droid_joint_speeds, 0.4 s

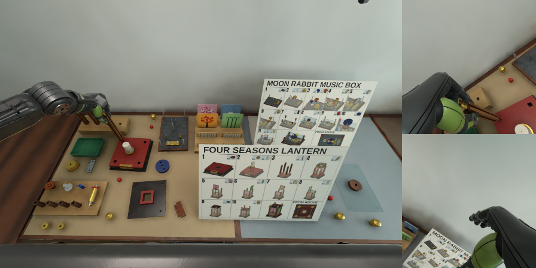R joints 116 49 -74 82 82 -97 32, 530 -289 572, -1 0 -100, 100 0 -1, 96, tips 15 -12 123, 21 106 124, 4 106 125, -13 107 122, -28 104 102. L joints 62 70 -74 106 53 -54 45, 509 347 193, 0 0 -100, -100 0 0, 4, tips 15 -32 124, 16 -58 126, 6 -45 63, -10 -43 56, -22 -42 51. Torso joints 475. Base. Head 0 55. Camera 96 1 683, 57 0 -82, 0 -100 0

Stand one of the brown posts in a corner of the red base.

[0.00, 0.00, 0.00, 0.00, 0.00, 0.00, 0.00, 0.00, 0.000, 0.000, 0.000, 0.000, 0.000, 0.000, 0.000, 0.000, 0.000, 0.000, 0.000, 0.000, 0.000, 0.000, 0.000, -0.05, -0.02, -0.01, -0.03, -0.06, 0.05, 0.03, 1.00, 0.000, 0.000, 0.000, 0.000, 0.000, 0.000, 0.000, 0.000, 0.000, 0.000, 0.000, 0.000, 0.000, 0.000, 0.000, 0.000, 0.000, 0.000, 0.000, 0.00, 0.00]
